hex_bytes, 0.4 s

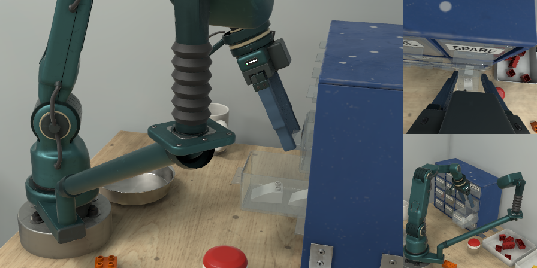R 136 322 789, 43 90 -11, -24 0 -97, 56. Camera 1418, 1 38 92, 100 -2 0

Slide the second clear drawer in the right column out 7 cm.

632801720800800800687
